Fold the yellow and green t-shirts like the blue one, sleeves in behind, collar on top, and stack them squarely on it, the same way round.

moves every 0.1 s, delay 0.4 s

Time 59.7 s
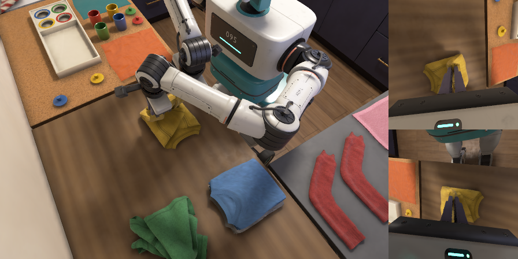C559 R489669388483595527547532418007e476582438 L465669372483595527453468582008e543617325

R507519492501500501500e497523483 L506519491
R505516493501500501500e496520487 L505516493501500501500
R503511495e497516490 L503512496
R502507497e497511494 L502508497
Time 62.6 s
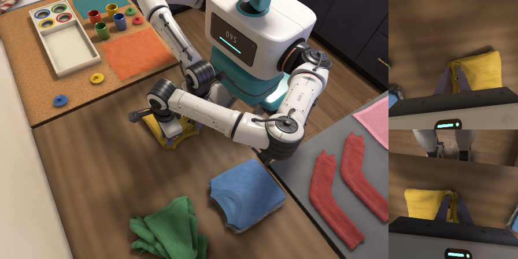C559 R500689372497600505549506413025e464601430 L476689356497600505451494587023e547622322

R504490495499500500509 L504490495500500500512
R501487499 L501486498
R499486502500500500518 L499486502500500500508
R496488505 L497488507
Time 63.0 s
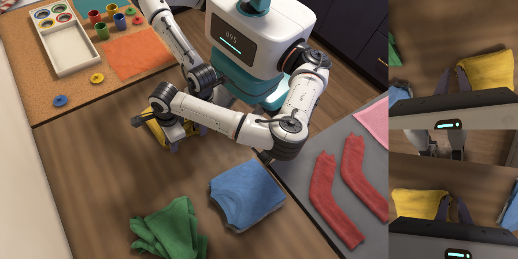C559 R504689366500600501549501413025e467602427 L480689350500600500451500587023e549621320

R494491509500500500505 L494491509500500499505
R494494511 L493494510
R494496509 L494496509500500500503
R496498507 L496497507
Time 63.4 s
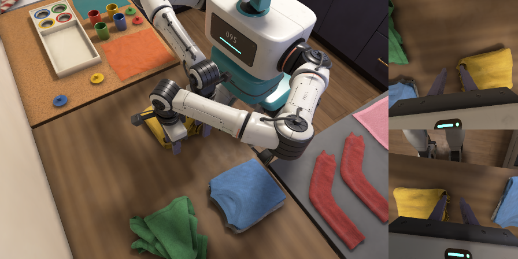C559 R505684365500600500549500413043e467600428 L481684349500600500451500587043e551619320

R497499504 L498499505
R499499502 L499500502
R500499501500500500503
R500500500
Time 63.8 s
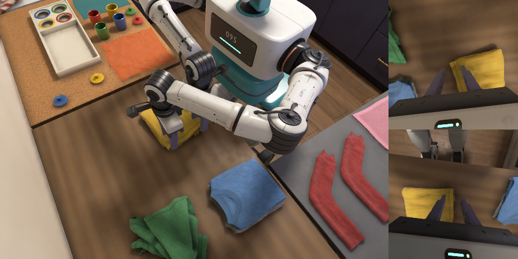C559 R502681369500600500549500413048e464598432 L478681353500600500451500587051e547617323

L500500500
hold
hold
hold
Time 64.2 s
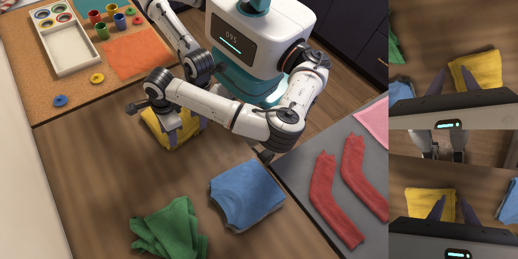C559 R502681370500600500549500413048e463598433 L478681354500600500451500587051e546617323

R499502502 L499502502
R497504505501501501500e501497501 L498504504501501501500
R495507508502502501500e501497501 L497507506502502502500
R495509509503502501500 L496509507503502502500
R495511508503502501500 L496511508502502501500
R495513507 L496513506502501501500
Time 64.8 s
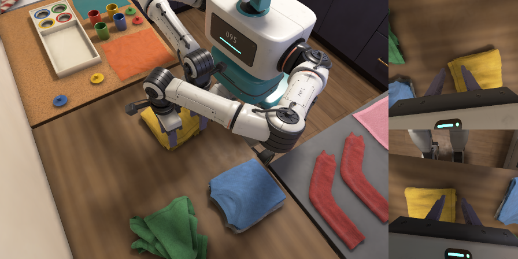C559 R502681370500600500549500413051e463598433 L478681354500600500451500587051e546617323

R497514505501500501500 L498514504501501501500
R499514502 L499515502
R500515500 L499515501
R500515500500501500497 L500514500
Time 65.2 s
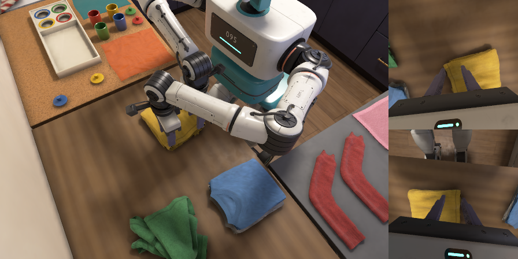C559 R499685374498600504547504412051e463598433 L476685357498600503453496588051e545620323

R500510500500501500509 L500511500
R500506500 L500506500
hold
hold
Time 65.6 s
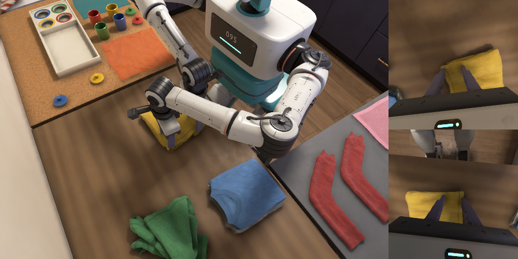C559 R499691375497600505547505412051e462600432 L475691358497600504454495589051e545623323

hold
hold
hold
R500503501 L500503500
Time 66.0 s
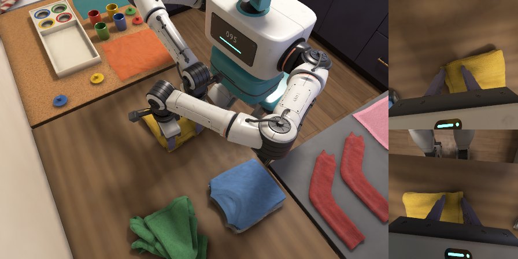C559 R499694375497600504546505411050e462602431 L475694358497600504454495589051e545624322

R500504501500499500494 L500504500500500500493
hold
R499503501500500500500
hold
R500503500500500500493 L500502499500500499493
R499503501 L500503500
R499503501501500500493 L500503501500500500493
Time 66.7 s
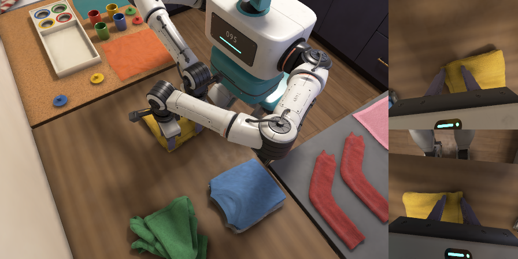C559 R499694375497600504546505412044e462602431 L475694359497600504454495589044e545624322

R499503502
R499503502500500500492 L499503500500500500493
R498503502 L499503501
R498503502500500500493 L499503501500500499493
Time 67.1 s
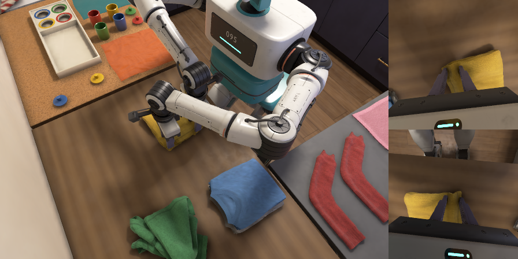C559 R499694375497600504546505411032e462601432 L475694359497600504454495589032e544625323

L499503501
R498503501501500499492 L499503501500500500492
R498503502 L499503501
R498503502500500500494 L499503501500499500495
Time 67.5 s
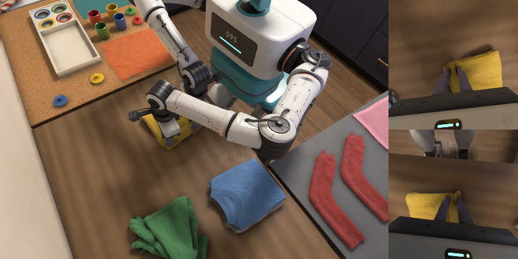C559 R498694376497600504546505411020e461601432 L475694359497600504454495589020e544625323

R498503502 L499503502
R498503502500500500494 L499503502500500499495
R498503502501500500494 L499503501500501499495
R498503503501500500495 L499503501
